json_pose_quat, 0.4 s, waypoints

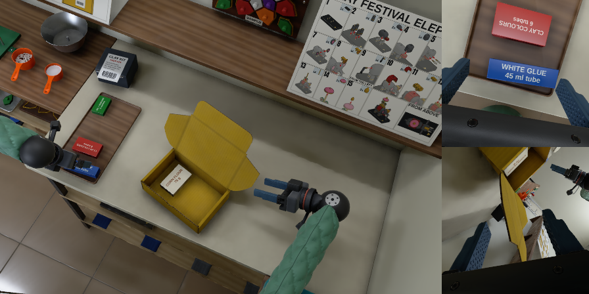R 834 -308 168, -20 91 -36, -86 2 52, 66. L 566 238 86, 36 11 -93, 30 -95 0, 110. Camera 350 -406 1281, 41 22 -89, 60 -80 8
{"right": {"position": [0.834, -0.308, 0.168], "rotation": [0.211, -0.465, 0.683, 0.523], "gripper": 0.066}, "left": {"position": [0.566, 0.238, 0.086], "rotation": [0.027, -0.970, -0.151, -0.190], "gripper": 0.110}}

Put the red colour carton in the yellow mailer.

{"right": {"position": [0.835, -0.308, 0.167], "rotation": [0.211, -0.465, 0.682, 0.523]}, "left": {"position": [0.636, 0.261, 0.038]}}
